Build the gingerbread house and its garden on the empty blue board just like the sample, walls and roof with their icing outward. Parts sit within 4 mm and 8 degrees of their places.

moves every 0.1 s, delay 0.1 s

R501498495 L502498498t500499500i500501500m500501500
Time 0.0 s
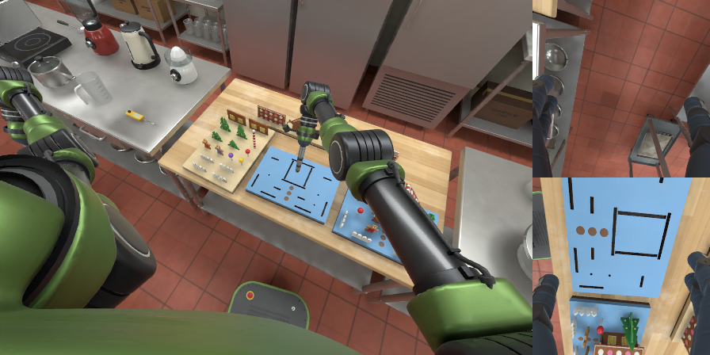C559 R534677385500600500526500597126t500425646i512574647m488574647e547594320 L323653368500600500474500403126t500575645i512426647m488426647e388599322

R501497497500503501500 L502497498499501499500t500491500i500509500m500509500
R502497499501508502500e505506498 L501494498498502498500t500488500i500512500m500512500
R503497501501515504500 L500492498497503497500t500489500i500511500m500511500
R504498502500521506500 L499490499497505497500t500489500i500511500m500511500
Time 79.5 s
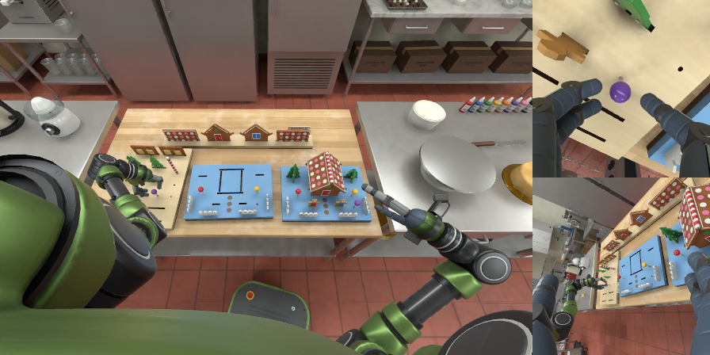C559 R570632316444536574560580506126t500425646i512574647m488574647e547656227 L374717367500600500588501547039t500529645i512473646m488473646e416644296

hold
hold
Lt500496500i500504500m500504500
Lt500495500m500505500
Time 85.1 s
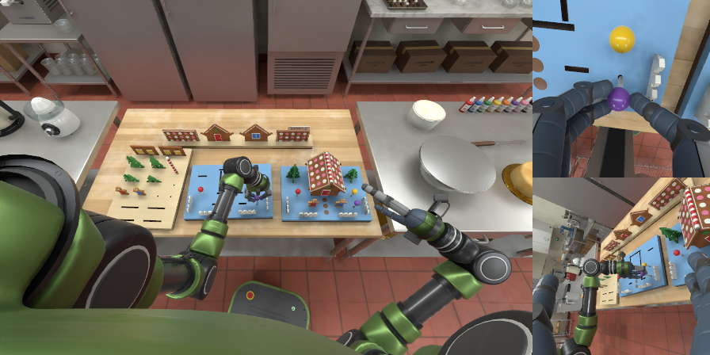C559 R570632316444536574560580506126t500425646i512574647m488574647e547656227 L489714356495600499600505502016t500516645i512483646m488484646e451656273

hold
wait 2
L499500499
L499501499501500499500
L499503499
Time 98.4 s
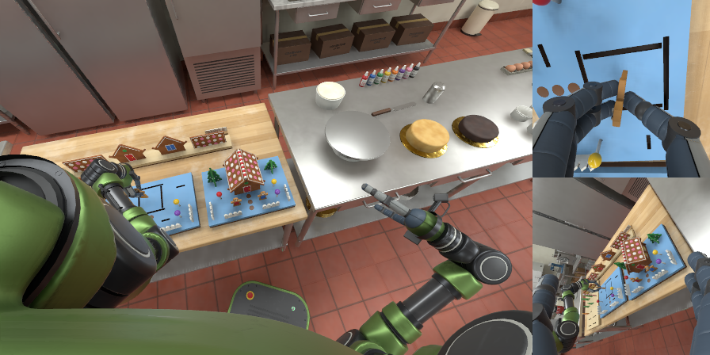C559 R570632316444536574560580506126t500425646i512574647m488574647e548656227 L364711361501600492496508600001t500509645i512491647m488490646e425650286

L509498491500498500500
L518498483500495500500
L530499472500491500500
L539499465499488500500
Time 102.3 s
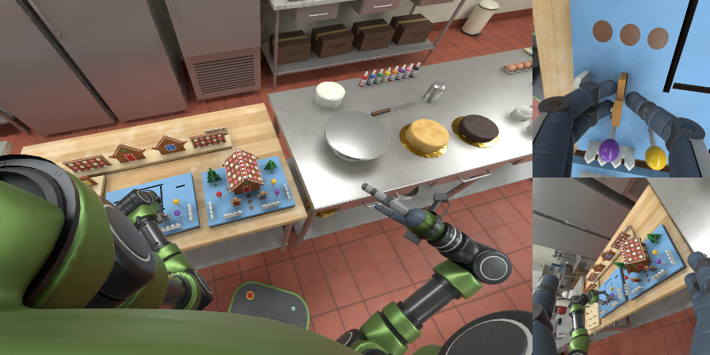C559 R570632316444536574560580506126t500425646i512574647m488574647e547656227 L389721338502600491469509595011t500514646i512487647m488486647e449656260

Li500495499
hold
L500498499
L500488499
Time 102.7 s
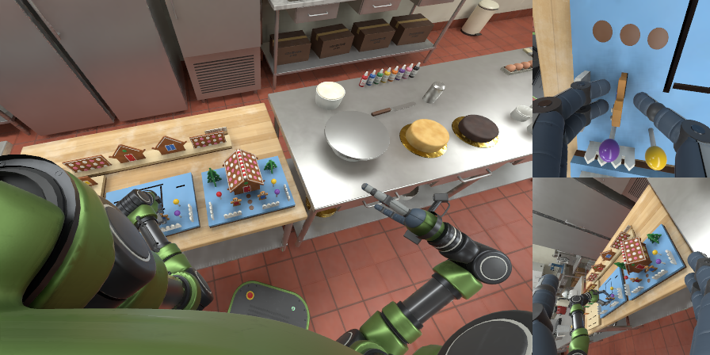C559 R570632316444536574560580506126t500425646i512574647m488574647e547656227 L389721338502600491469509595024t500521646i512480646m488480647e449656260

L499477498500501500500
L493466497
L484462494500501501500
L470463491500501501500
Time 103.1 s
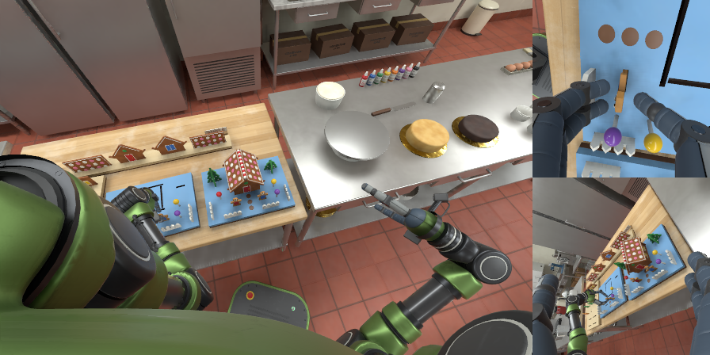C559 R570632316444536574560580506126t500425646i512574647m488574647e547656227 L388714337502600491470509595024t500522646i512480646m488480647e449656260

L456468488499501501500
L441476485499501502500
L431483483499502503500
L424488482499502503500
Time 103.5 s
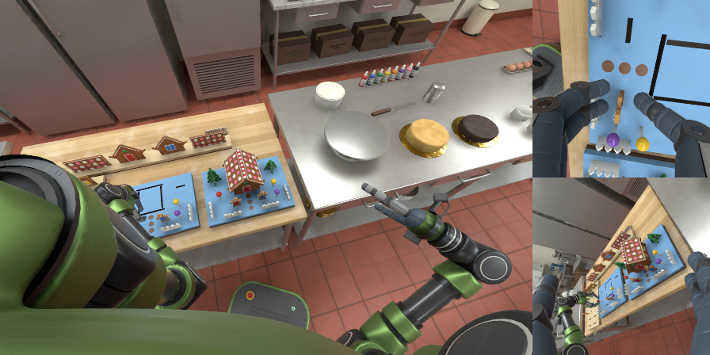C559 R570632316443536574560580507126t500425646i512574647m488574647e547656227 L373704334500600491471509595025t500522646i512480646m488480647e444656265

L422491481499502503500
L424493482499502504500
L429495482
L440496485500501503500
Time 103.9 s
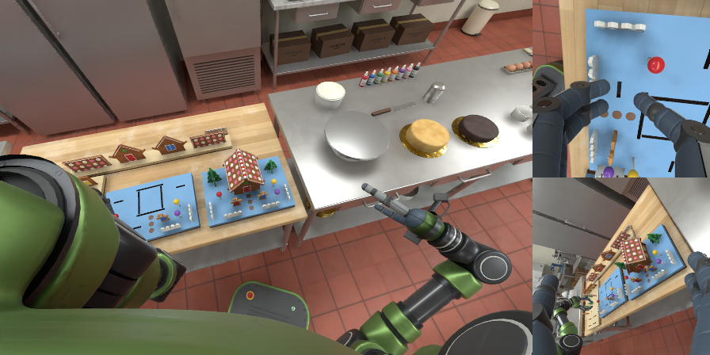C559 R570632316444536574560580507126t500425646i512574647m488574647e548656227 L348701328497599490473509596025t500522646i512480646m488480647e431654273

L451496487500501503500
L469497491
hold
hold
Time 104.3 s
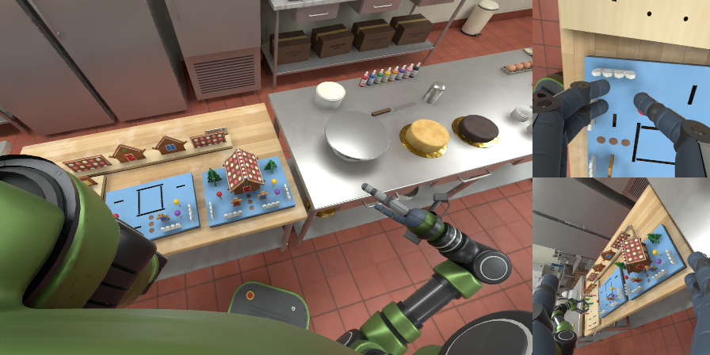C559 R570632316444536574560580507126t500425646i512574647m488574647e548656227 L333701325495599490474508596025t500522646i512480646m488480647e419650276

hold
hold
hold
hold
hold
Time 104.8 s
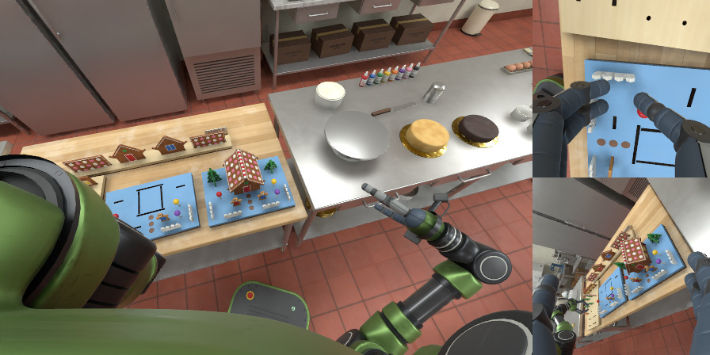C559 R570632316444536574560580506126t500425646i512574647m488574647e548656227 L332701324494599490474508596025t500522646i512480646m488480647e418650276

hold
L502499499
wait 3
B500501500
B498507500
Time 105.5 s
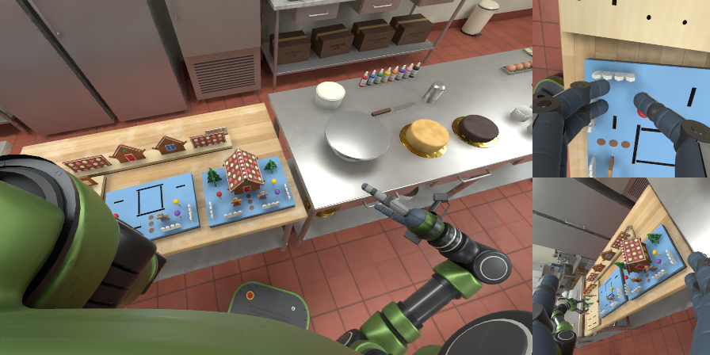C559 R570632316444536574560580506126t500425646i512574647m488574647e548656227 L332701324494599490474508596025t500522646i512480646m488480647e418650276

B494519500
B491532501
B488543501
B486549501
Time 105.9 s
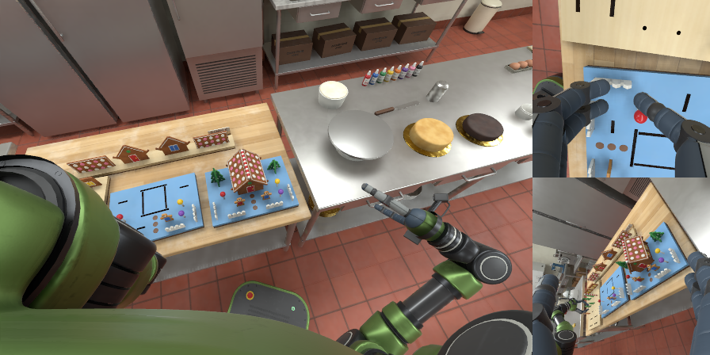C559 R569632316443536574559580507126t500425646i512574647m488574647e544656227 L331699324493599490474508596025t500522646i512480646m488480647e415650276

B485551501
B486549501
B488542500
B491531500
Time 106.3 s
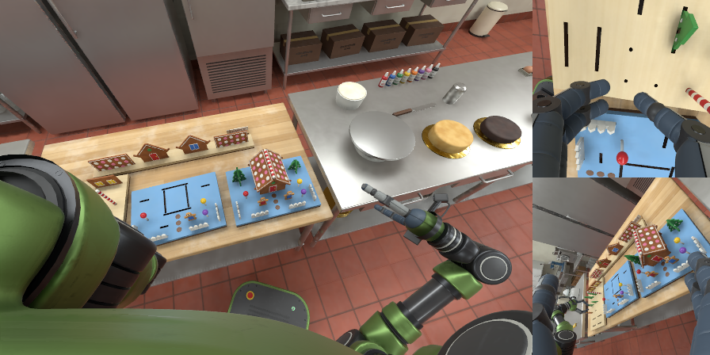C559 R570631316444536574560580506126t500425646i512574647m488574647e550656227 L333701324494599490474508596025t500522646i512480646m488480647e420650276

B494518500
hold
hold
hold
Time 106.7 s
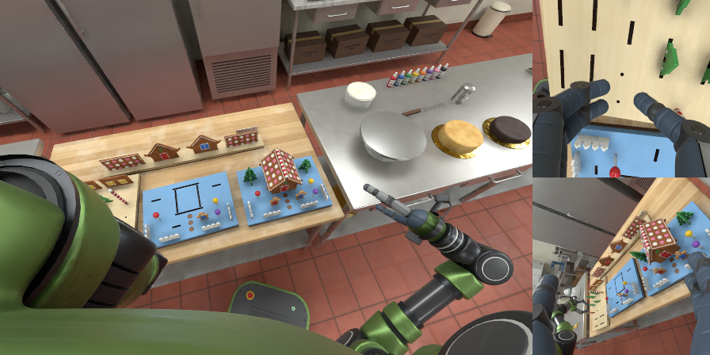C559 R572632316444536574560580506126t500425646i512574647m488574647e550656227 L334701324494599490474508596025t500522646i512480646m488480647e421651276

hold
hold
hold
hold
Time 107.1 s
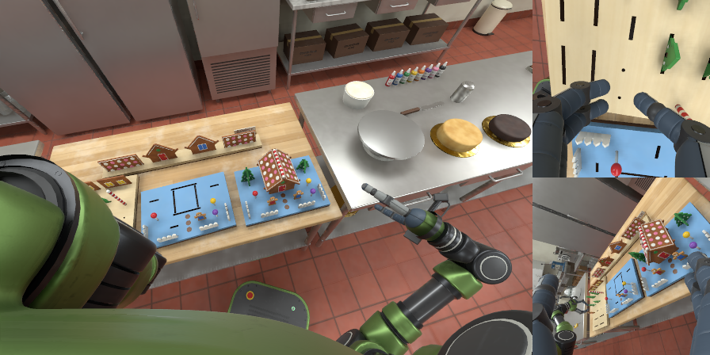C559 R569632316443536574560580506126t500425646i512574647m488574647e546656227 L332700324494599490474508596025t500522646i512480646m488480647e417650276

hold
hold
hold
hold
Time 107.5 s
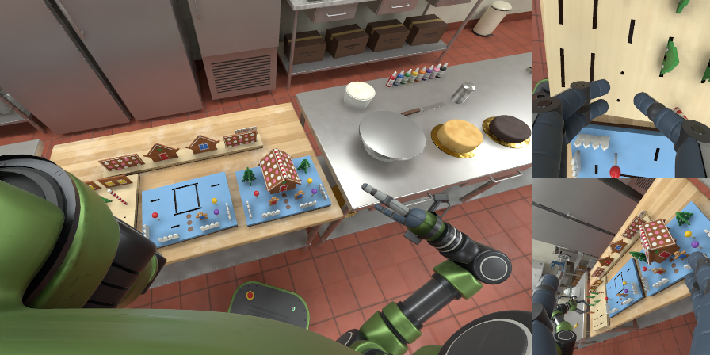C559 R570632316444536574560580506126t500425646i512574647m488574647e548656227 L333701324494599490474508596025t500522646i512480646m488480647e419650276

hold
hold
R500501498 L500501499
R501506498e500506500 L501505499e500506500
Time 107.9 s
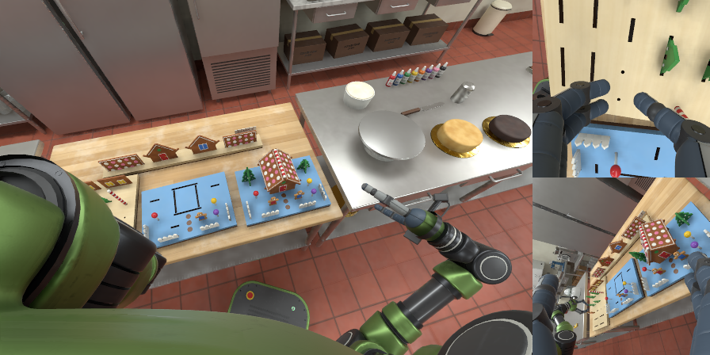C559 R570632316444536574560580506126t500425646i512574647m488574647e548656227 L332701324494599490474508596025t500522646i512480646m488480647e418650276

R502514499e500515500 L501513499e500515500
R502524499e500523500 L501523499e500523500
R501530499e499527499 L501530499e500527500
R500532499e499528499 L501531499e500528500
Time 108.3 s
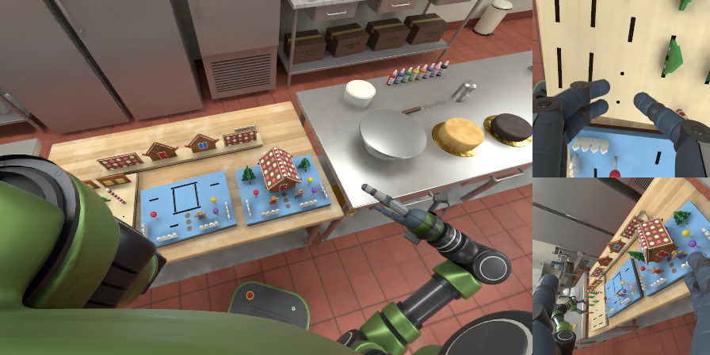C559 R570632316444536574560580506126t500425646i512574647m488574647e547656227 L332701325494599490474508596025t500522646i512480646m488480647e418650276

R500531499e499528499 L500530499e500528500
R501528498e500528500 L500527499e500528500
R501522498e502528501 L501522499e500528500
R501513498e502521502 Le500520500
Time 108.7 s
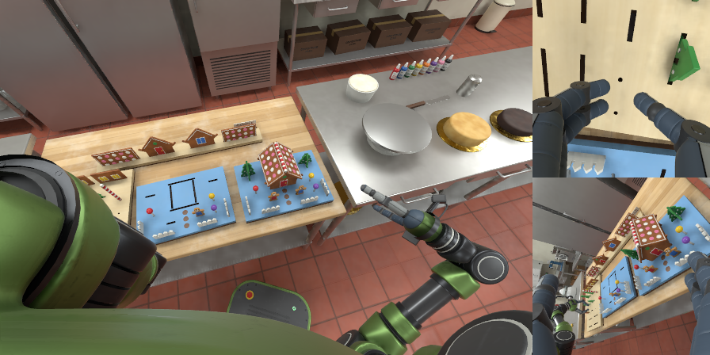C559 R570633316444536574560580506126t500425646i512574647m488574647e547656227 L333702324494599490474508596025t500522646i512480646m488480647e418650276

L501505499
hold
hold
hold
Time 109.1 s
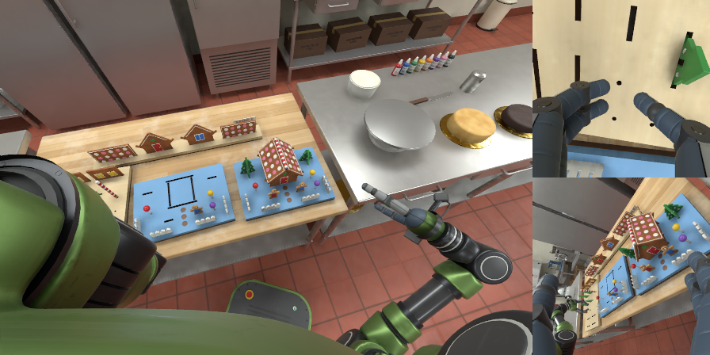C559 R570632316444536574560580507126t500425646i512574647m488574647e548656227 L332701325494599490474508596025t500522646i512480646m488480647e418650276

L492496496
L482492494500501501500
L470487492
L461484490500501502500
L451481488500501502500
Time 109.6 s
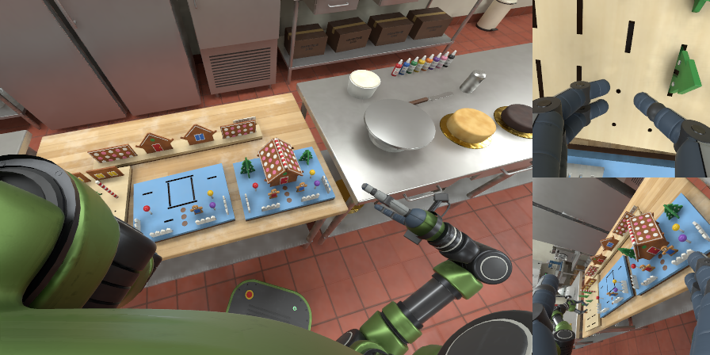C559 R570632316444536574560580506126t500425646i512574647m488574647e547656227 L328699323493599490474508596025t500522646i512480646m488480647e414649277

L445479486500502502500
L443479486500502502500
L446482486500502503500
L454489487
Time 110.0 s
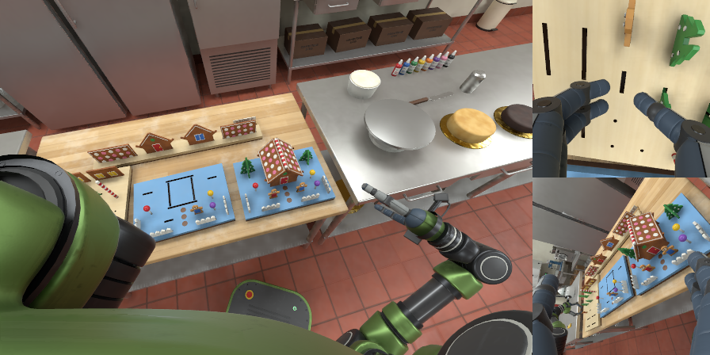C559 R570632316444536574560580507126t500425646i512574647m488574647e548656227 L311693320491599490476508597025t500522646i512480646m488480647e401641279

L464496488500501502500
L476504491
L485508494499500502500
L493508496
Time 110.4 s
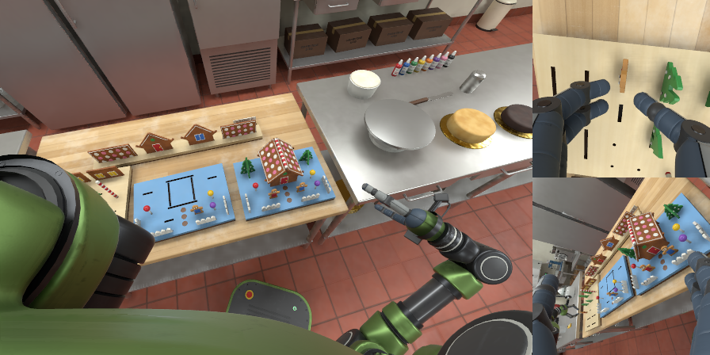C559 R570632316444536574560580507126t500425646i512574647m488574647e548656227 L297691316489599490477508597025t500522646i512480646m488480647e390634280

L497504498500500501500
hold
R501500499
hold
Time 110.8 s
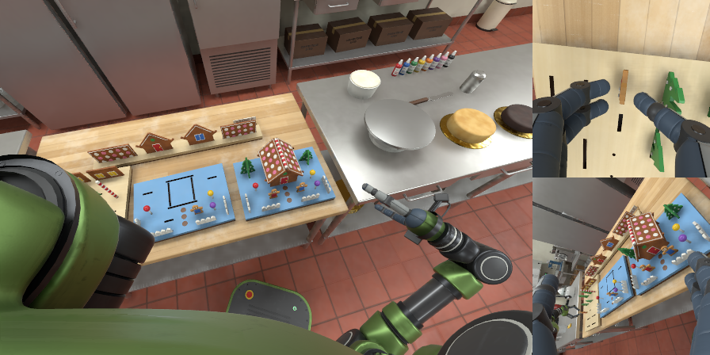C559 R570632316444536574560580506126t500425646i512574647m488574647e548656227 L295693315488599489477508597025t500522646i512480646m488480647e388632280

hold
L501506499
L501514500
L501521500
L501524500
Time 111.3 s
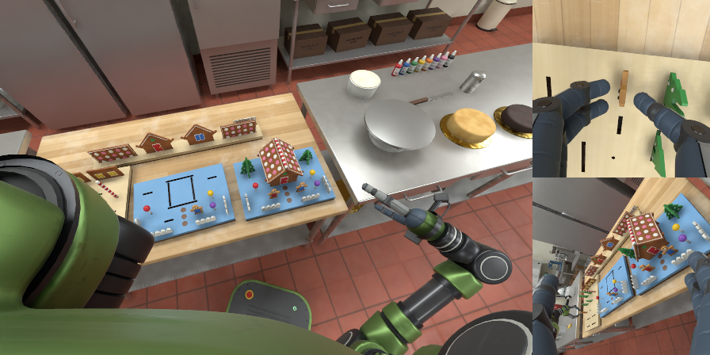C559 R570632316444536574560580506126t500425646i512574647m488574647e548656227 L295696315489599489477508597025t500522646i512480646m488480647e388632280

L501523499
L501520499
L501512499
hold
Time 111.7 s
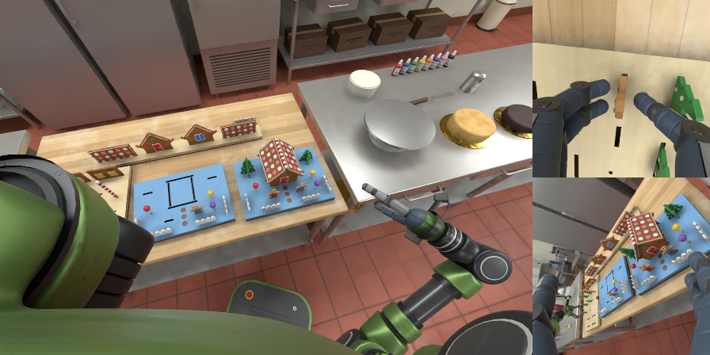C559 R570632316444536574560580506126t500425646i512574647m488574647e548656227 L295704315489599489477508597025t500522646i512480646m488480647e387631280

hold
Lt500495500i500504500m500504500
Lt500494500m500505500
Lt500494500i500504500m500505500
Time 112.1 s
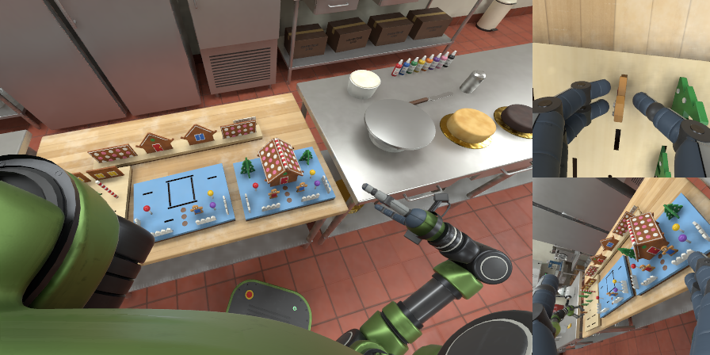C559 R570632316444536574560580506126t500425646i512574647m488574647e548656227 L295705316489599489477508597021t500519646i512482646m488481647e387631280

Lt500494500i500505500m500505500
Lt500494500m500505500
Lt500494500i500505500m500505500
Lt500494500i500505500m500505500
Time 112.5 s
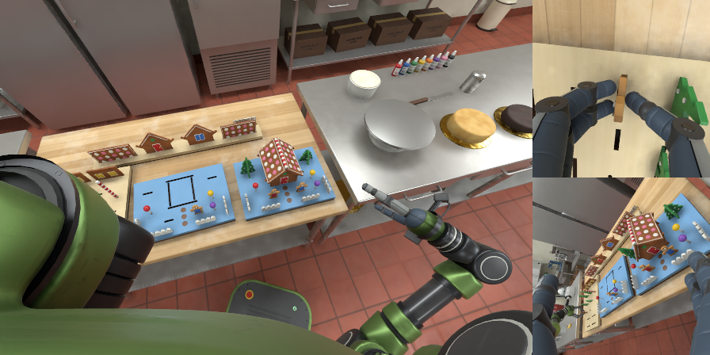C559 R570632316444536574560580506126t500425646i512574647m488574647e548656227 L295705316488599489477508597008t500512646i512487646m488487647e387631280

Li500505500m500506500
Lt500496498i500502499m500503499
Lt500490495i500506497m500507497
Lt500484491i500510495m500511494
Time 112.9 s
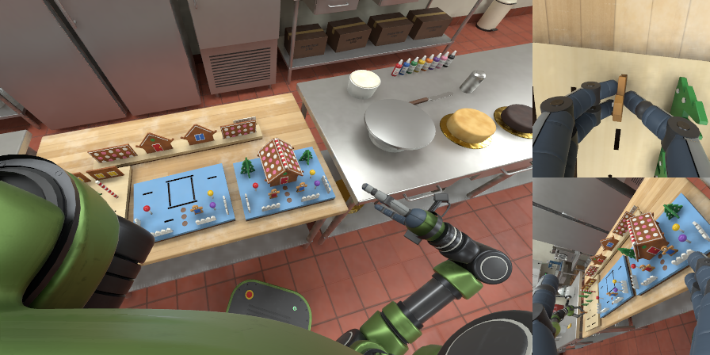C559 R570632316444536574560580506126t500425646i512574647m488574647e548656227 L295705316488599489477508597003t500510646i512489647m488490647e387631280

Lt500484491i500512495m500513494
Lt500484492i500512495
L501493499m500513494
L501488499
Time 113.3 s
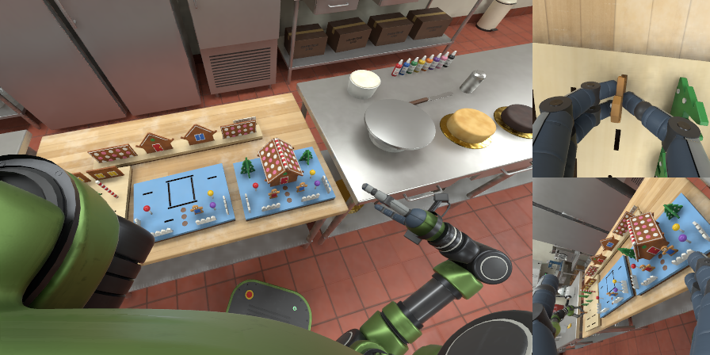C559 R570632316444536574560580506126t500425646i512574647m488574647e548656227 L295705316489599489477508597001t500508645i512489646m488490647e387631280

L501482499t500485493
L500480499
L500484499
L501491499
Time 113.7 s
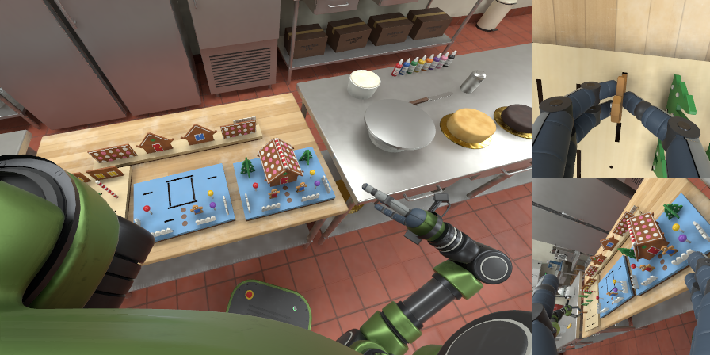C559 R570632316444536574560580506126t500425646i512574647m488574647e548656227 L295699316488599489477508597001t500508645i512489646m488490646e388632280

hold
hold
hold
L506490500
L513481501
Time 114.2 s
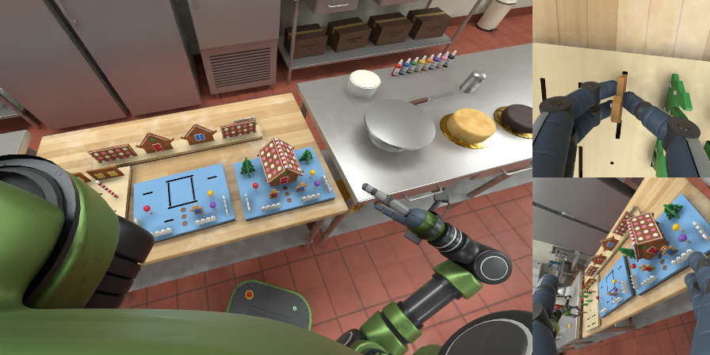C559 R570632316444536574560580506126t500425646i512574647m488574647e548656227 L295698316488599489477508597001t500508645i512489646m488490646e388632280

L527476503
L541477505499500500500
L557482507
L568485509499499500500
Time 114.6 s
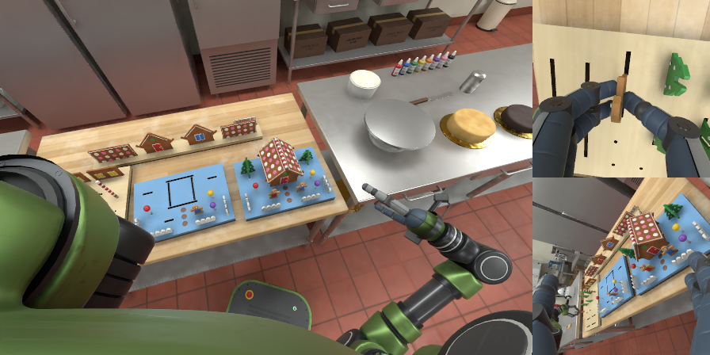C559 R570632316444536574560580506126t500425646i512574647m488574647e548656227 L304691317488599489477508597001t500508645i512489646m488490646e395638279

L576489510
L579491510499498500500
L580492510
L580493510499498499500
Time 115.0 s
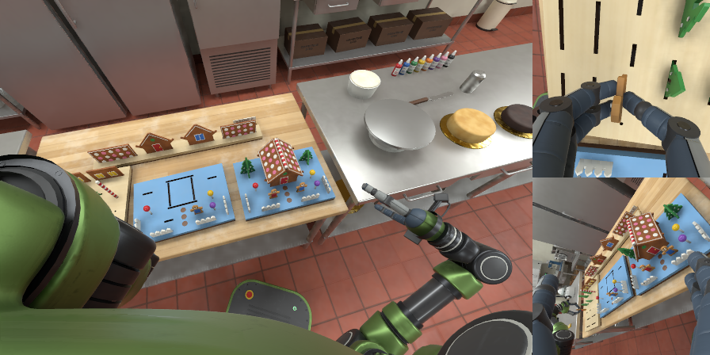C559 R570632316444536574560580506126t500425646i512574647m488574647e548656227 L328688321488599488476509597001t500508645i512489646m488490646e414649276

L580494510
L580496510499499499500
L580497510
L578498510499499500500
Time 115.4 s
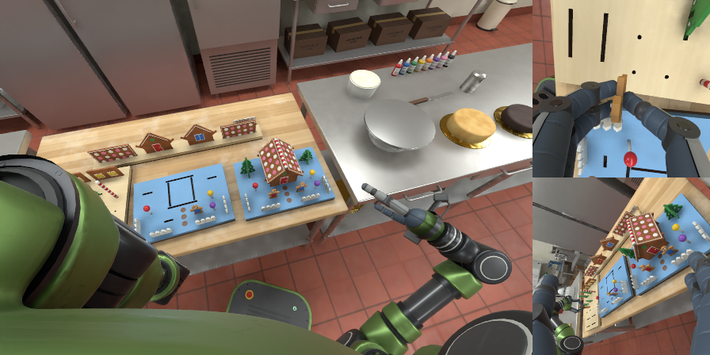C559 R570632316444536574560580506126t500425646i512574647m488574647e548656227 L355686324488598487474510596001t500508645i512489646m488490646e433655271

L576501509
L575505509i500513494
L573510508500499499500
L569515508
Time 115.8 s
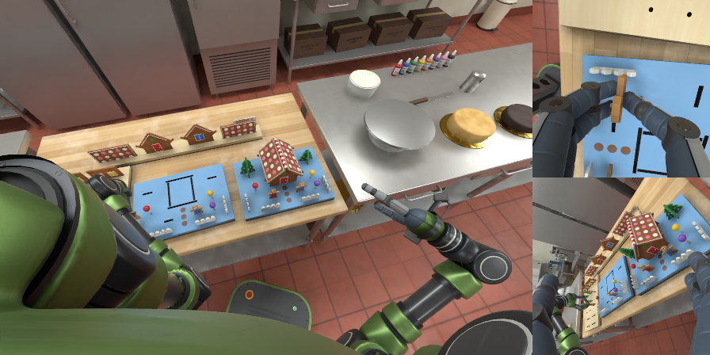C559 R570632316444536574560580506126t500425646i512574647m488574647e547656227 L380687328488598486473511596001t500508645i512490646m488490646e448656262

L559521506
L547525504500500499500
L530525502
L517522501
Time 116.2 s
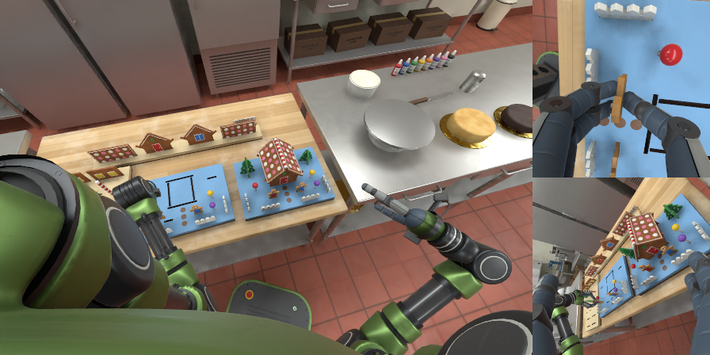C559 R570632316444536574560580506126t500425646i512574647m488574647e547656227 L399694330488598485473511596001t500508645i512490646m488490646e455656252

L507515500
hold
hold
hold
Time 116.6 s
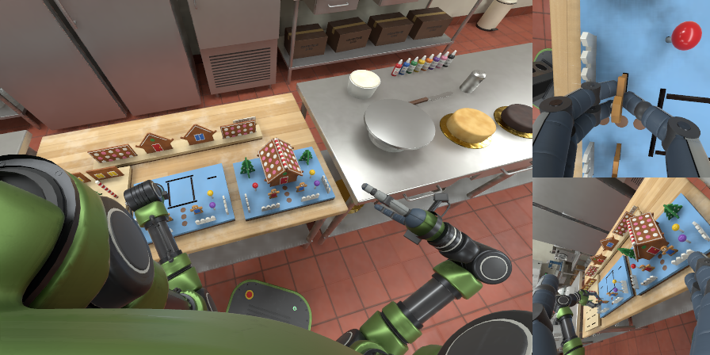C559 R570632316444536574560580506126t500425646i512574647m488574647e547656227 L402699330489598485473511596001t500508645i512490646m488490646e456655249

hold
hold
hold
hold
L499500500
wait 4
L499501498501499500500
L499502498
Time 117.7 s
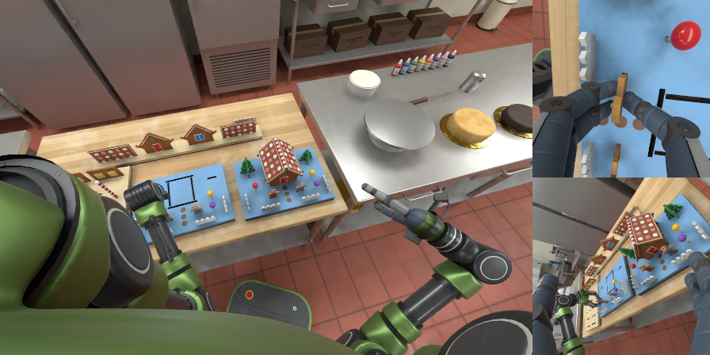C559 R570632316444536574560580506126t500425646i512574647m488574647e547656227 L401699331489598485473511596001t500508645i512490646m488490646e456655249

L500504498
L500505499
L500505499t500486494m500513494
hold
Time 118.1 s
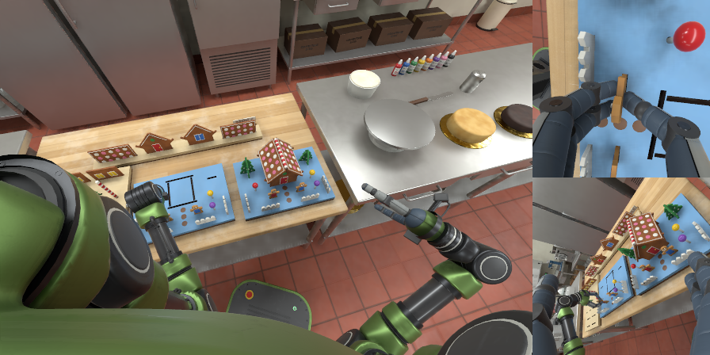C559 R570632316444536574560580506126t500425646i512574647m488574647e547656227 L401700330489598486472510595001t500508645i512490646m488490646e456655248

hold
hold
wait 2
L500504499
L500508499t500489495i500510496m500510496
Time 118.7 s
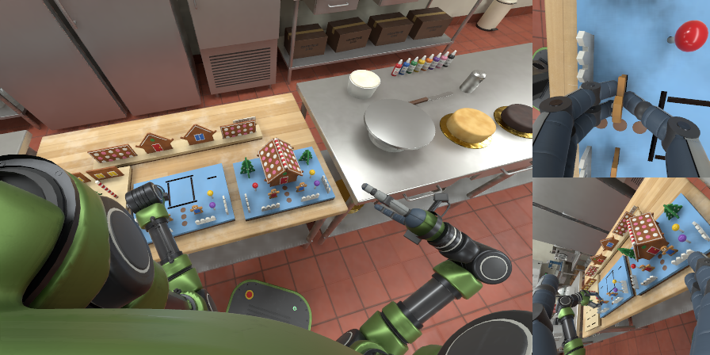C559 R570632316444536574560580506126t500425646i512574647m488574647e547656227 L401701330489598486472510595001t500508645i512490646m488490646e456655248

L500508499t500496499i500503499m500503499
Lt500501500i500499500m500499500
L500502499t500502500i500498500m500498500
Lt500503500i500497500m500497500
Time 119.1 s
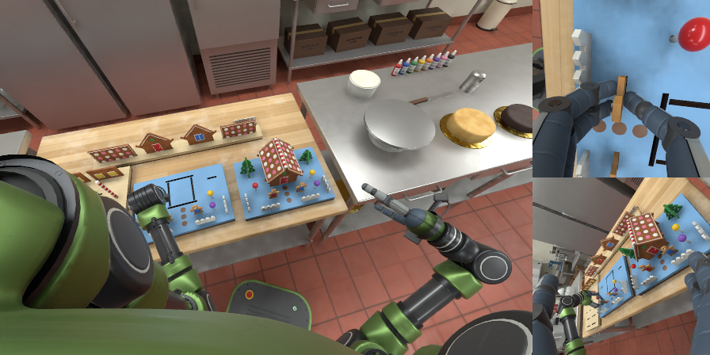C559 R570632316444536574560580506126t500425646i512574647m488574647e547656227 L401703330489598486472510595004t500510646i512488646m488489647e457655248

Lt500504500i500496500m500496500
Lt500511500i500491500m500491500
Lt500509500i500494500m500494500
Lm500496500
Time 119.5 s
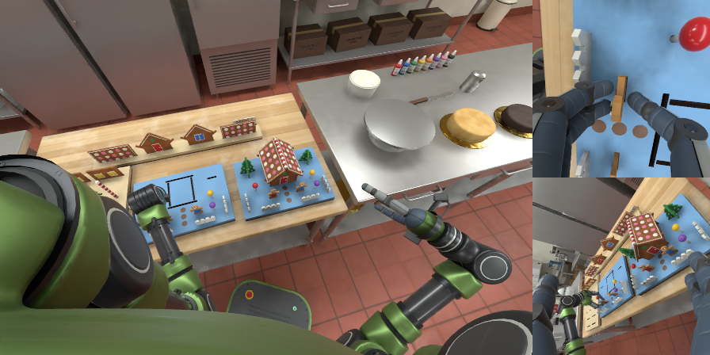C559 R570632316444536574560580506126t500425646i512574647m488574647e547656227 L401703330489598486472510595018t500517646i512482646m488483647e457655248

hold
L500498499
L500488499
L499476499
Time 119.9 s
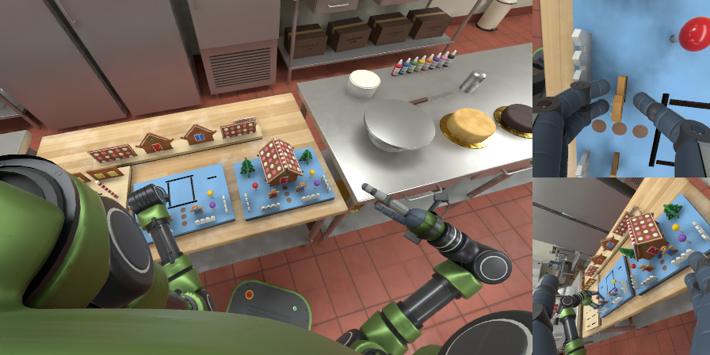C559 R570632316444536574560580506126t500425646i512574647m488574647e547656227 L401703330489598486472510595024t500521646i512480646m488480647e457655248

L493467498500500499500
L485464495500499499500
L472470492500498499500
L461479489500498499500
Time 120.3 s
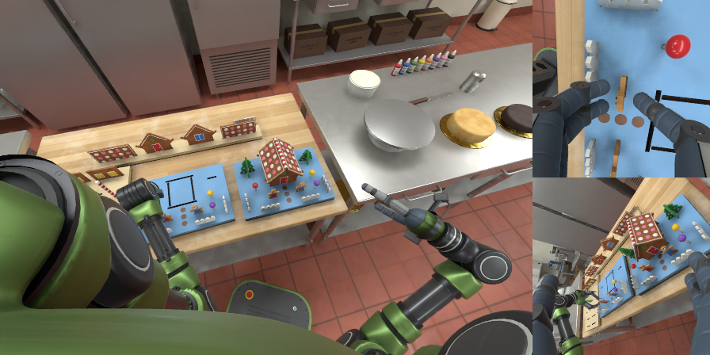C559 R570632316444536574560580507126t500425646i512574647m488574647e547656227 L398693330490598486472510595024t500521646i512480646m488480647e456655250

L450493487501497498500
L443503485501496498500
L445510485501496498500
L453511487501496499500
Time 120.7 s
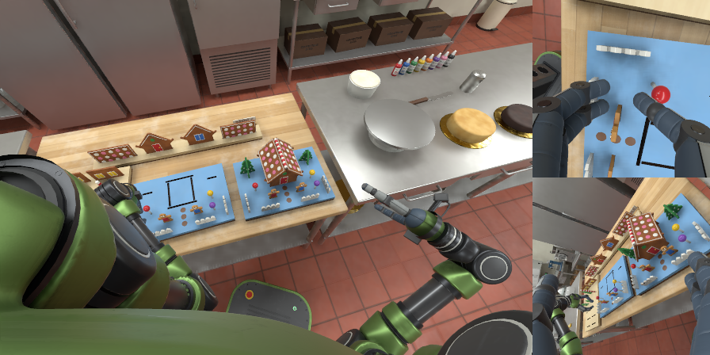C559 R570632316443536574560580507126t500425646i512574647m488574647e547656227 L382691326493599487468510594024t500521646i512480646m488480647e452656257

L469508491
L484504495
hold
hold
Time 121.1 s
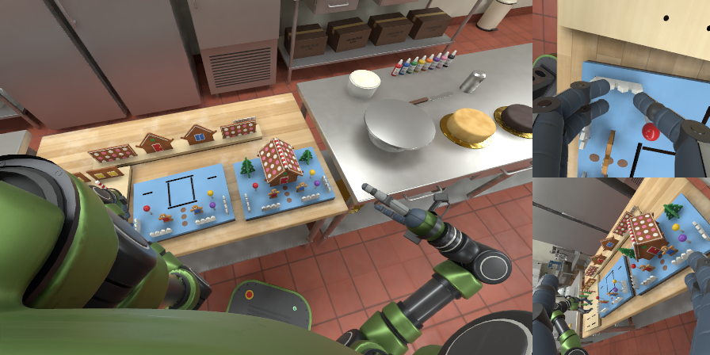C559 R570632316444536574560580506126t500425646i512574647m488574647e548656227 L373693323494599487466510593024t500521646i512480646m488480647e448656262

hold
hold
B499504495
B495514482
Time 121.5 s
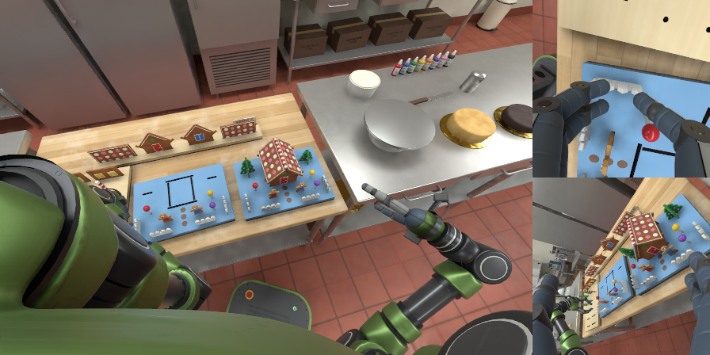C559 R570632316444536574560580506126t500425646i512574647m488574647e547656227 L372693323493599487466510593024t500521646i512480646m488480647e448656262

B489528464
B485541449
B484548442
B484548442
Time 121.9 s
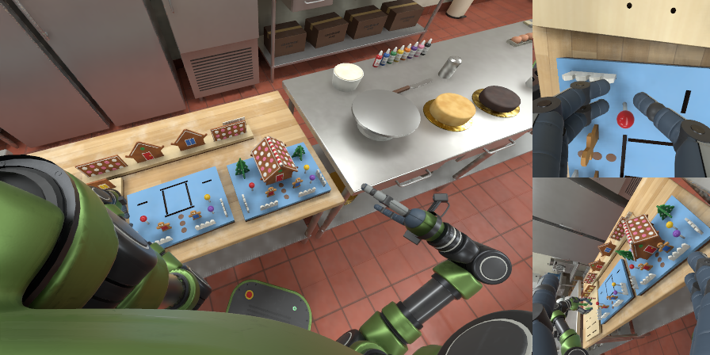C559 R568632316443536574559580507126t500425646i512574647m488574647e548656229 L371693323493599487466510593024t500521646i512480646m488480647e448656261

B486542448
B489530461
B495515479
hold
